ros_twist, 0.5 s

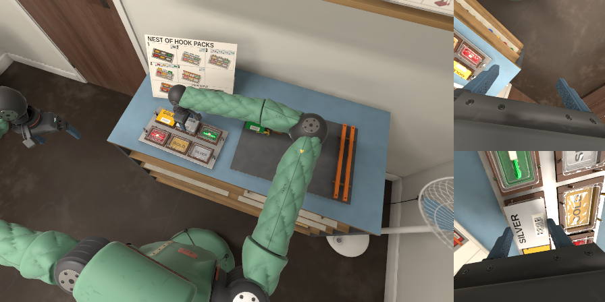R 704 112 60, 0 0 -100, -98 22 0, 65. L 445 470 291, 0 0 -100, -34 94 0, 110. Base. Camera 214 -148 1000, 37 5 -93, 17 -99 2

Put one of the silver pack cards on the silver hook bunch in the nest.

right_twist: {linear: {x: 0.000, y: 0.001, z: -0.032}, angular: {x: -0.01, y: -0.01, z: 0.02}}
right_gripper: {position: 0.062}
left_twist: {linear: {x: 0.000, y: 0.000, z: 0.000}, angular: {x: 0.00, y: 0.00, z: 0.00}}
left_gripper: {position: 0.110}
cmd_vel: {linear: {x: 0.000, y: 0.000}, angular: {z: 0.000}}
